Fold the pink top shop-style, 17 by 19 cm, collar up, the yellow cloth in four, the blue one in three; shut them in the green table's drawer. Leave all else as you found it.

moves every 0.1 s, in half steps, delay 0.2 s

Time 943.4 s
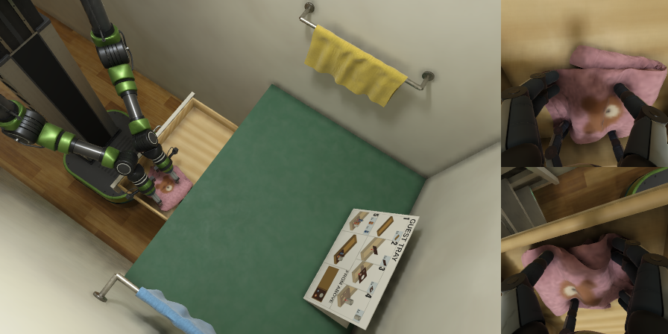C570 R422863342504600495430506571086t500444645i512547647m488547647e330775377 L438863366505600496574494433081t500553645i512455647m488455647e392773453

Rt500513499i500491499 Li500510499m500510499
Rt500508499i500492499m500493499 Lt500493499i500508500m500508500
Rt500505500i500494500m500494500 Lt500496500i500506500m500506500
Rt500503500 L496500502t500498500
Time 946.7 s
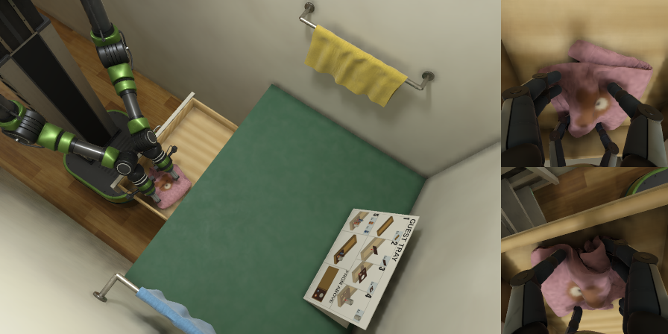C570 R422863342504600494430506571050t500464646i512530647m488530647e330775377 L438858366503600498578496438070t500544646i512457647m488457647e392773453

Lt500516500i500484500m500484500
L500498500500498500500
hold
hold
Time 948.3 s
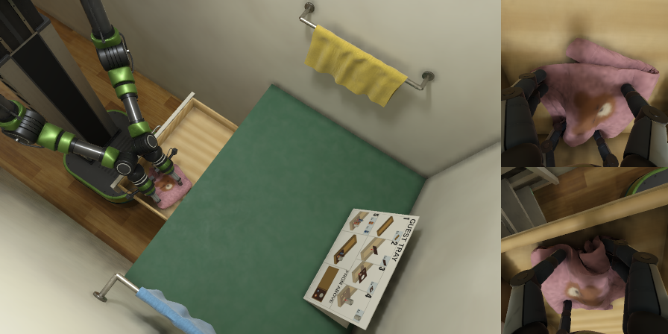C570 R422863342504600494430506571050t500464646i512530647m488530647e330775377 L438862365504600498580496440111t500565646i512437647m488437647e393773450

Lt500499500
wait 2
L497502503
L494502507t500492502i500505501m500505501
L492502507t500486502i500510501m500510501
L492502507t500482503i500512502m500513502
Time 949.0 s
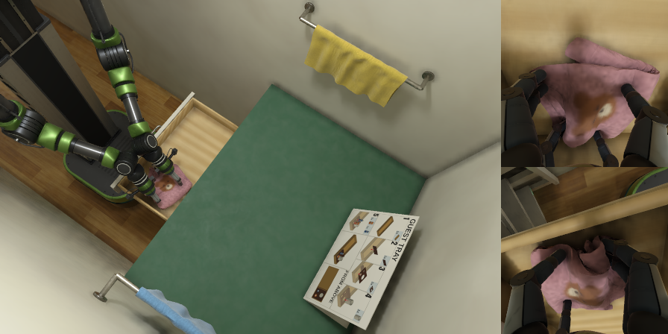C570 R422863342504600494430506571050t500464646i512530647m488530647e330775376 L438863365504600497580495441111t500565645i512437647m488437647e393773450

L492502507t500485501i500509501m500509501
L492502507t500492500i500505500m500504500
L492504507t500497499i500501499m500500499
Lm500500499
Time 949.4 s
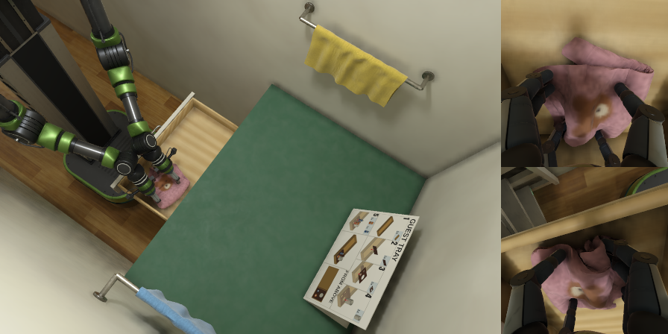C570 R422863342504600494430506571050t500464646i512530647m488530647e330775377 L438863365504600497580495441088t500553647i512448648m488448648e393773451

Lm500500499
Lt500499500i500500499m500500499
Li500500499
hold
hold
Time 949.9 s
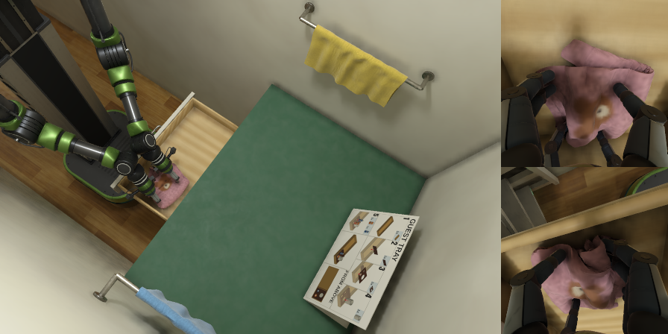C570 R422863342504600494430506571050t500464646i512530647m488530647e330775377 L437863366504600497580495441087t500553646i512449647m488449647e393773452

hold
Lt500499500
Lm500499500
Li500499500
hold
Lt500499500
L495502504t500501500i500497500m500497500
L492502507t500505500i500494500m500494500
L489502509t500506500i500492500m500492500
L489502509t500505500
L489500509t500504500
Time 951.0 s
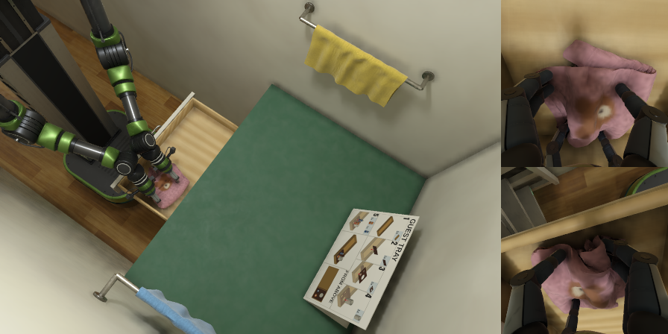C570 R422863342504600495430506571050t500464646i512530647m488530647e330775377 L436863366504600498580496441095t500557645i512445647m488445647e392773452

L490500508
L492502507
hold
hold
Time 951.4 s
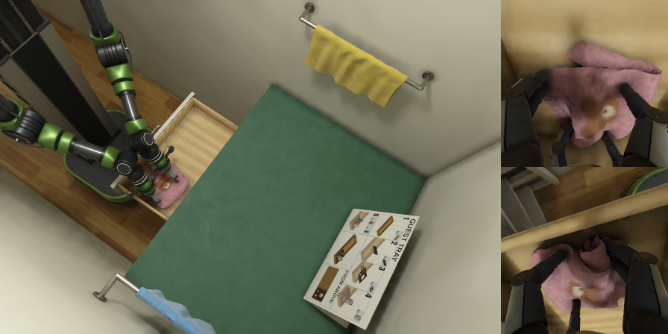C570 R422863342504600494430506571050t500464646i512530647m488530647e330775377 L435863368504600498580496441105t500563645i512440647m488441647e392774454

Lt500498501
L498500501t500493501i500503500m500503500
Lt500489502i500506501m500506501
Rt500499500i500501500m500501500 Lt500483502i500512501m500511501
Rt500495500i500508500m500507500 Lt500478501i500515501m500515501
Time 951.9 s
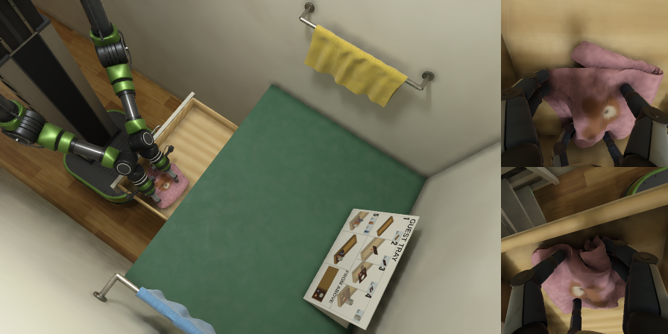C570 R422863342504600494430506571050t500464646i512530647m488530647e330775377 L435863368504600498580496441103t500562645i512442647m488442647e391774454

R497500503t500490500i500514500m500514500 L497502503t500485500i500511500m500510500
Rt500490500i500514500m500514500 Lt500491499m500506499
R497498503t500491500i500510500 Lt500494499i500505499m500505499
R497498503t500494500 Li500505499m500505499
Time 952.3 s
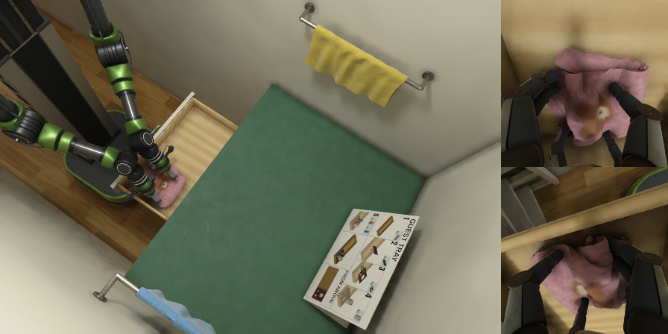C570 R422863342504600495430506571060t500460646i512536647m488536647e330775377 L435863368504600497580495441074t500545647i512455648m488455648e391774454

L497502503t500496499
R497500503t500500499 Li500503500m500503500
R497498503t500501500 L495502504i500502500
R495498504i500499500m500499500 Lm500502500
Rt500505500i500496500m500496500
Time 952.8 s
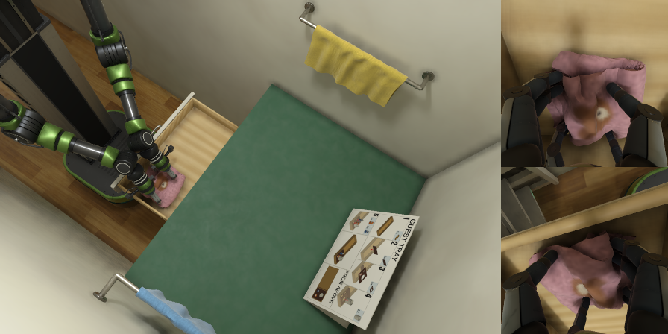C570 R422863343504600495430506571078t500451646i512546647m488545647e330775377 L434863368504600498580496441064t500542645i512461647m488460647e391774454

Rt500506500i500495500m500495500
Rt500504500
Rt500503500i500496500m500497500
Rm500497500
